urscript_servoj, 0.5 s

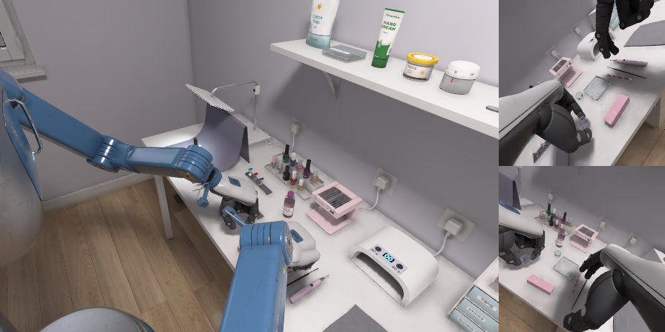R joints 25 72 -44 124 47 -49 52, 607 -321 127, -2 22 -97, 99 11 0, 104, tips 21 2 177, 34 132 178, 9 121 178, -14 57 94, -30 56 85. L joints 34 13 -60 108 10 -85 46, 629 -113 67, 1 0 -100, -94 34 -1, 12, tips 21 -44 176, 22 -90 177, 9 -64 89, -15 -61 80, -31 -60 72. Torso joints 411. Camera 262 -666 779, 47 66 -59, 83 -56 3
servoj([0.4352, 1.2577, -0.7731, 2.1687, 0.8193, -0.8638, 0.9047]) # right
rq_move(61) # right
set_thumb([0.021, 0.002, 0.177]) # right
set_index([0.034, 0.132, 0.178]) # right
set_middle([0.009, 0.121, 0.178]) # right
set_ring([-0.014, 0.057, 0.094]) # right
set_little([-0.030, 0.056, 0.085]) # right
servoj([0.5984, 0.2285, -1.0524, 1.8785, 0.1809, -1.4825, 0.7973]) # left
rq_move(232) # left
set_thumb([0.021, -0.044, 0.176]) # left
set_index([0.022, -0.090, 0.177]) # left
set_middle([0.009, -0.064, 0.089]) # left
set_ring([-0.015, -0.061, 0.080]) # left
set_little([-0.031, -0.060, 0.072]) # left
set_torso([0.411])

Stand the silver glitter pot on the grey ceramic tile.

servoj([0.4456, 1.1539, -0.7802, 2.2051, 0.6809, -1.0141, 1.0209]) # right
rq_move(131) # right
set_thumb([0.021, 0.021, 0.177]) # right
set_index([0.034, 0.112, 0.178]) # right
set_middle([0.009, 0.100, 0.178]) # right
servoj([0.5721, 0.4017, -0.9583, 1.9444, 0.2888, -1.4107, 0.7192]) # left
rq_move(255) # left
set_thumb([0.022, -0.057, 0.172]) # left
set_index([0.024, -0.077, 0.173]) # left
set_middle([0.009, -0.063, 0.089]) # left
set_little([-0.030, -0.059, 0.073]) # left
